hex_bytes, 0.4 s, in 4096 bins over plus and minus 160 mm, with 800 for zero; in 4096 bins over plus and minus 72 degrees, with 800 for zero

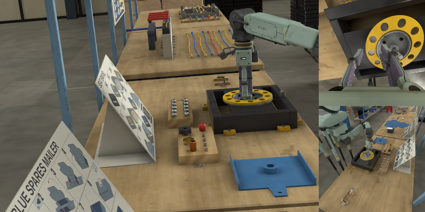R 259 494 1720, 0 100 0, 21 0 98, 47. Base. Camera 614, -3 29 96, 100 9 0

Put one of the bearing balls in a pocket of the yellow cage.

9DCB1E5A37FC7FC8119BD800800800
